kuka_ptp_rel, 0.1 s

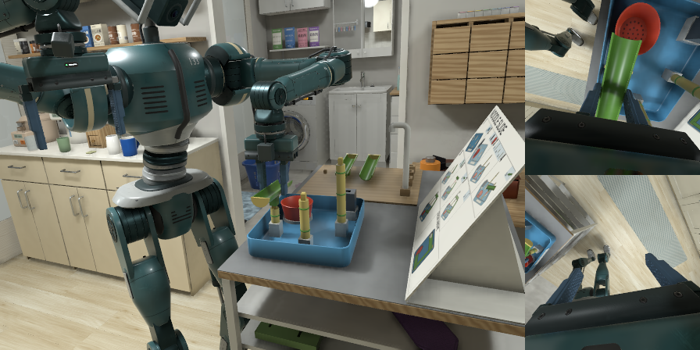R joints 135 66 -111 114 -65 101 -132, 369 -299 318, 0 0 -100, 0 -100 0, 110. L joints 91 30 -97 111 -91 83 21, 392 71 122, -1 -1 -100, 87 49 -1, 39. Torso joints 467. Base. Camera 1027 -459 423, -75 59 -31, 64 77 -8

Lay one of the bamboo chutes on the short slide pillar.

L: PTP_REL {A1 -0.21, A2 -0.04, A3 -0.15, A4 -0.06, A5 -0.26, A6 -0.17, A7 0.01}
L: GRIP(29.0)
